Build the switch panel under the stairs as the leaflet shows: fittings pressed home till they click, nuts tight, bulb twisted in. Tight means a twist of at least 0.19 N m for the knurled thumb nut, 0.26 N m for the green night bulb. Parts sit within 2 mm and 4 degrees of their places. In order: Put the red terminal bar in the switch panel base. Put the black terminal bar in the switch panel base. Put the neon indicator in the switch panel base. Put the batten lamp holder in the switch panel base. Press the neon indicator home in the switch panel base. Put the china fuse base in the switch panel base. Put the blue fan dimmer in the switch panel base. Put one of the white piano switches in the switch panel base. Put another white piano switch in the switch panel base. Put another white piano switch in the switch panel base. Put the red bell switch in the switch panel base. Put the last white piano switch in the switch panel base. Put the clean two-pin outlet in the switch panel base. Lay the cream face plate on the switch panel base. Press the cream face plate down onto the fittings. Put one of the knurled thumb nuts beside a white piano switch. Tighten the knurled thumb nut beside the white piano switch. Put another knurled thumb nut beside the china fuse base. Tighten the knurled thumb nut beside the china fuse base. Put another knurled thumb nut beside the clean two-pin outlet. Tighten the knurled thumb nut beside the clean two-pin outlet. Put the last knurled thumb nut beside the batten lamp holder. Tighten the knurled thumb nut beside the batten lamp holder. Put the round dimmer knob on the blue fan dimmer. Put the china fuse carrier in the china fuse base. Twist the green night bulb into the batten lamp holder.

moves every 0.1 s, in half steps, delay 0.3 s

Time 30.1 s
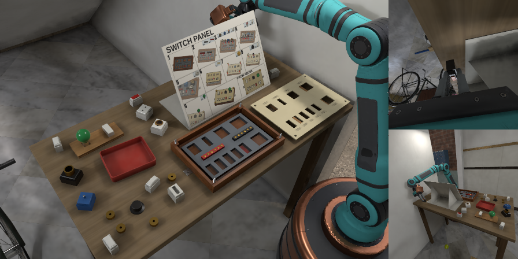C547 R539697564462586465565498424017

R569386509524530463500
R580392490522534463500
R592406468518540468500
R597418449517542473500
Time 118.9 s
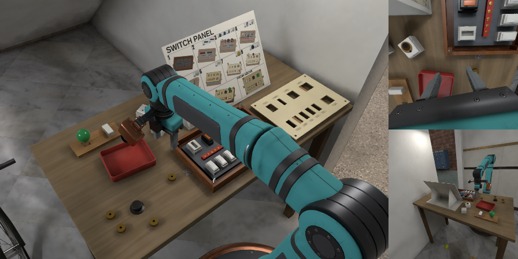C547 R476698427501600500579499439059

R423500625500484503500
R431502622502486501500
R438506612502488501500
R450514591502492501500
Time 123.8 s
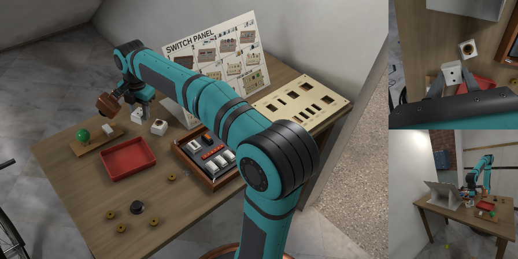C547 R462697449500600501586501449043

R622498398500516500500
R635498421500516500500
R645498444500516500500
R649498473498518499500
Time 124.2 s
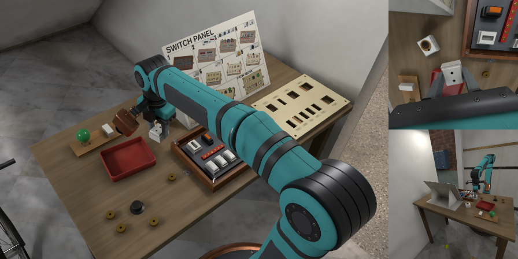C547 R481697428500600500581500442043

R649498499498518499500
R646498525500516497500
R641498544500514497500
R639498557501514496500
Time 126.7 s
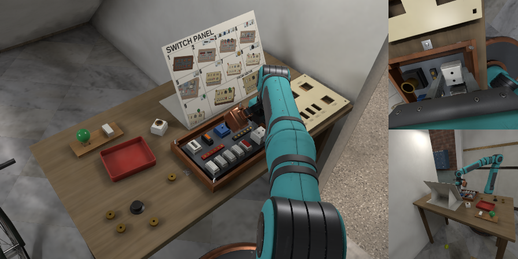C547 R559709442500600500563500422043

R501512498
hold
hold
hold
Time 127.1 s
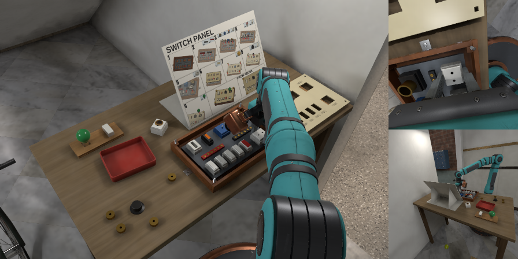C547 R559711442500600500563500422043

R501498498
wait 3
R501498498500500500514
R501498498500500500511
hold
hold
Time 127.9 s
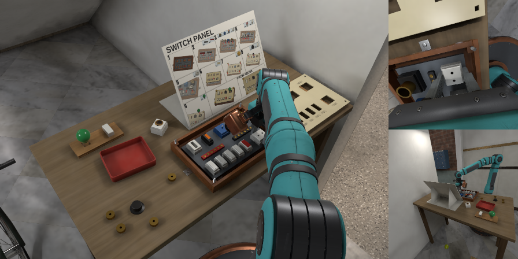C547 R559711442500600500563500422044

R500488497
R500464497500502500500
R507444511500512500540
R526436538500534500540
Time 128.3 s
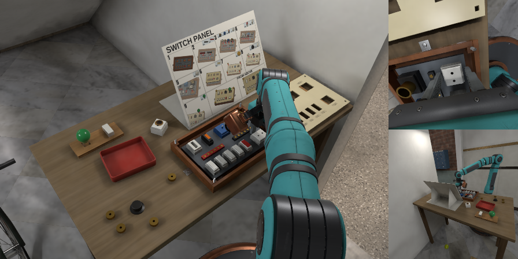C547 R560711442500600500563500422054

R543446565500554500534
R550466578500568500500
R552482580500574500500
R548492574500576500500
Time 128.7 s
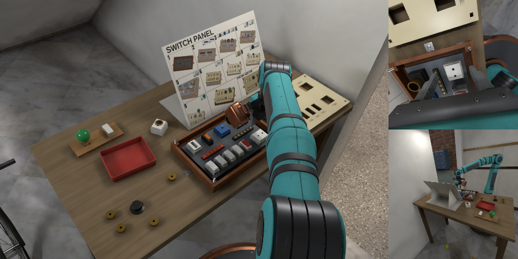C547 R562702446500600500553500415096

R545498572501576498500
R545498569501576498500
R543500568501576498500
R545500569503576500500
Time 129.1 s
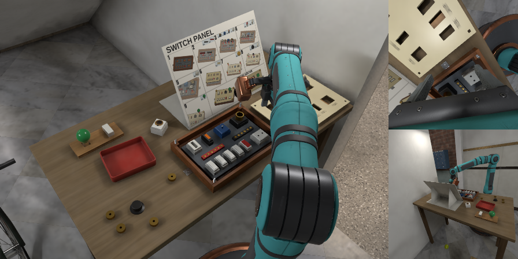C547 R570700460499600499511499401098

R546502570503576500500
R548506572500576500500
R547514573500572500500
R545526572500564500500
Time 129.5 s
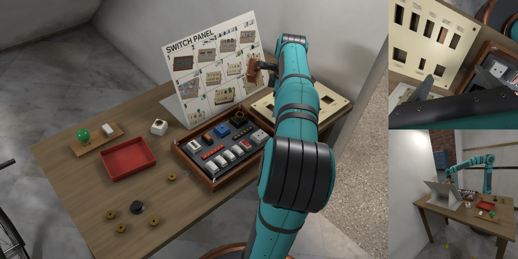C547 R578700472500600500464500407098

R541536561501550498500
R527542540501530498500
R515538520501514498500
R505524507
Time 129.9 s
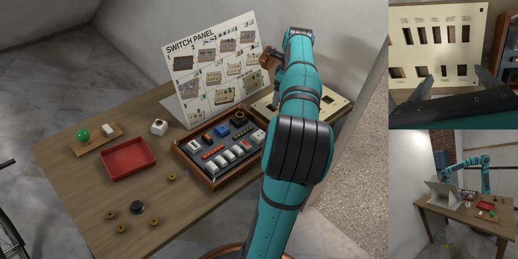C547 R586703486499600499428499430098

hold
hold
hold
R501514496
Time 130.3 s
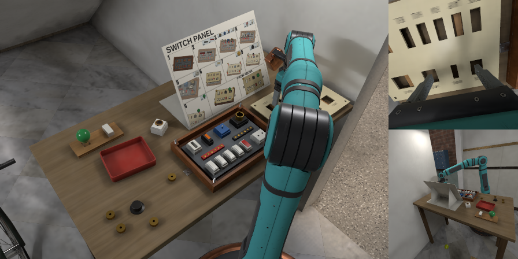C547 R589710490500600499422500438098

R501528493
R501526493
hold
R501500496
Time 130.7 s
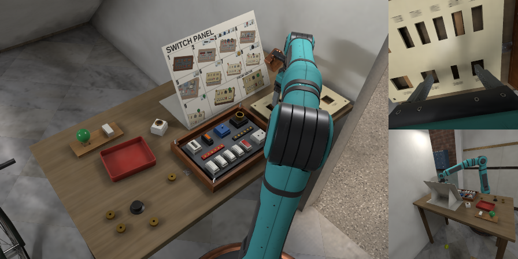C547 R589711490500600500422500437098

hold
R501498498502500501481
hold
hold
R500498497500500500500
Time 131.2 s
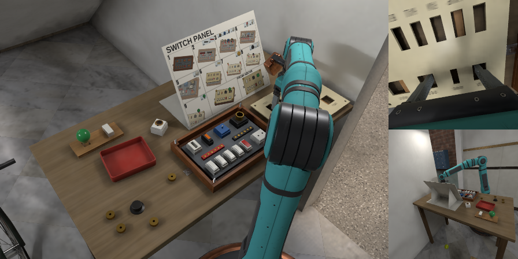C547 R589714489500600500422500437098

R500488497
R500470497
R500444497
R500422497
R486418486
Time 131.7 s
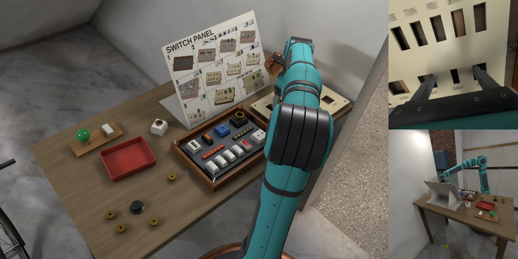C547 R589714489499600500422499437088

R461430469
R433452449
R416472438
R410488433
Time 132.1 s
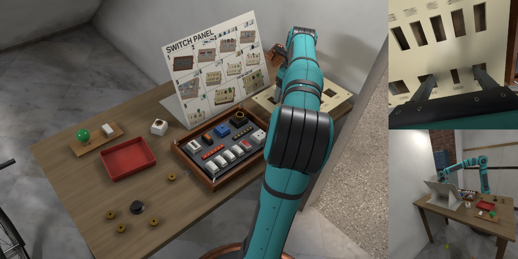C547 R588702488499600500422499437088

R410494433
R408496432
R410496430
R410496430
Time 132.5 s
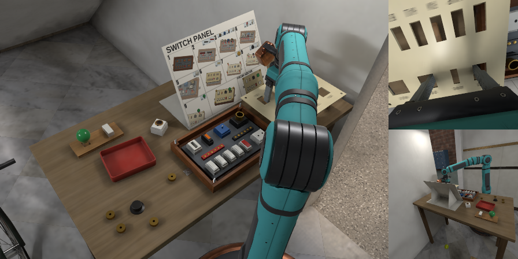C547 R573697478500600500422500437088

R408496432
R408496432
R408496432
R408496432
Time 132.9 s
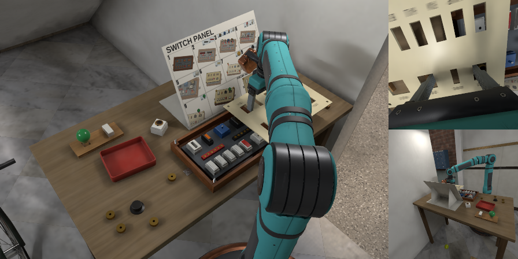C547 R557697466500600500422500437088

R408496432
R408496432
R408496432
R413496436
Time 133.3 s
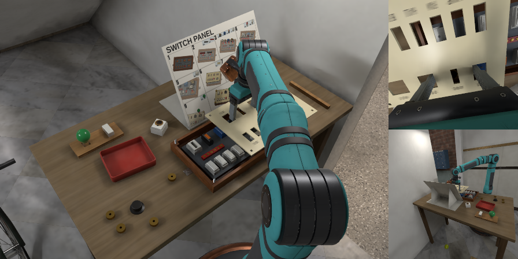C547 R541697455500600500422500437088

R419496441
R433504452
R450516463
R470526476
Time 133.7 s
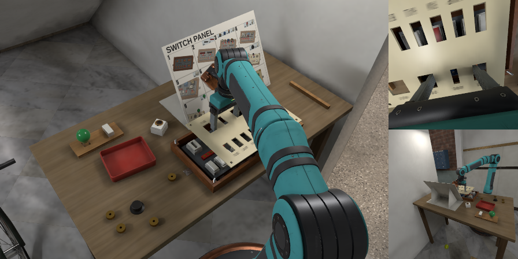C547 R525697444500600500422500437088

R484528488
R497524495
hold
hold
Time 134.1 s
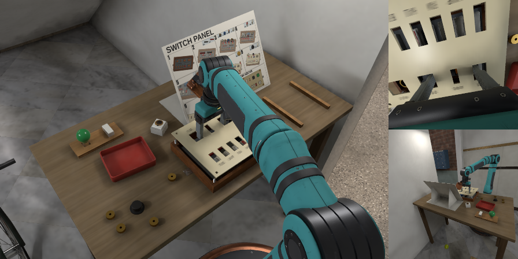C547 R517700438500600500422500437088

hold
hold
R501498498
R500500500500500497500
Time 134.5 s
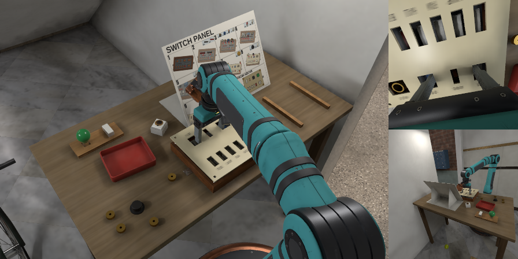C547 R517703438499600500422499437088

R500502500
R501506498
R501508498
R501508498
R501508498
R501508498
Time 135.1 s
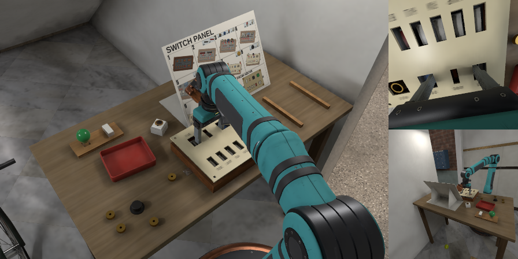C547 R517705438500600500422500437088

R501506498
hold
hold
R501498498501500498509
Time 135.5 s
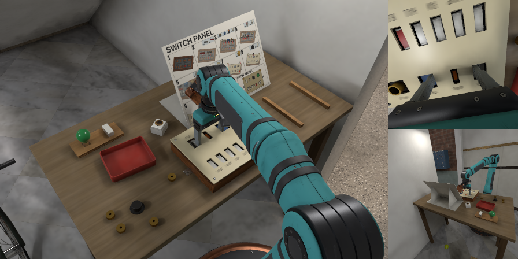C547 R517707438500600500422500437088

hold
hold
R500502497500500500514
R501502498502500501508
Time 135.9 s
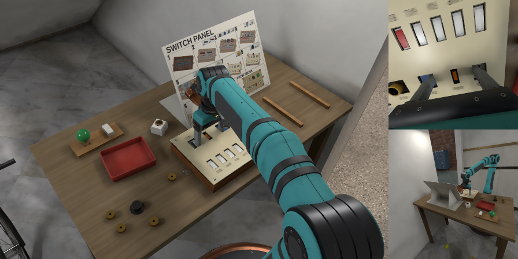C547 R517707438500600500422500437089

R501502498
R503500500500500500500
hold
hold
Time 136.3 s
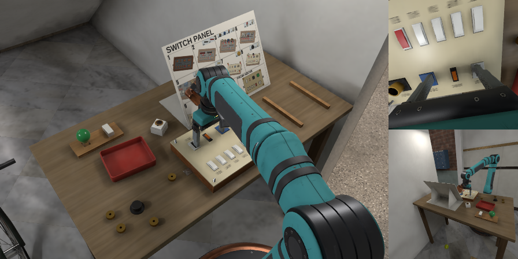C547 R516707438500600500422500437097

hold
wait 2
R496476492500494500500
R490452484500484500460
R470444463502464501460
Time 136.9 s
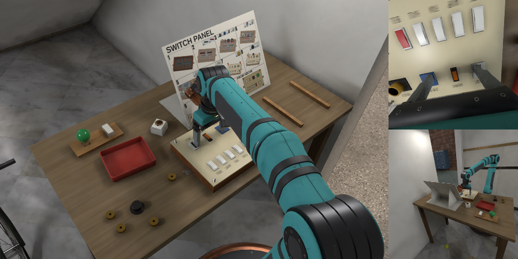C547 R517707438500600500422500437096

R452458441500444500460
R443476431500432500466
R443488431500426500500
R446496433500424500500
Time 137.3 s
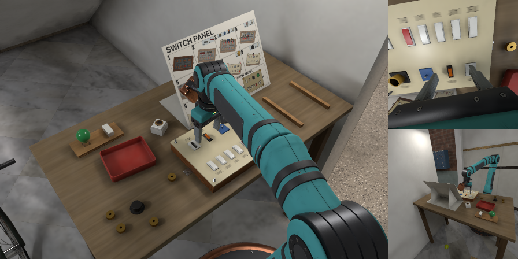C547 R512700433500600500435500424055

R448500438499424502500
R448504438499424502500
R449508439499424502500
R449516436499424502500
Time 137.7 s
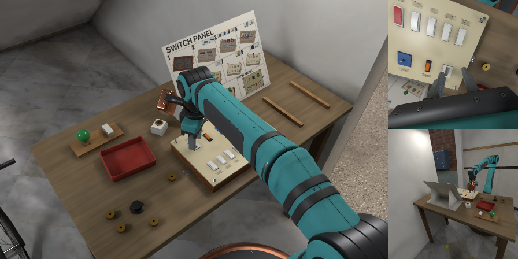C547 R503698422501600501470501405040

R449524436499426502500
R451538440499434502500
R458548451499444502500
R472554465497464500500
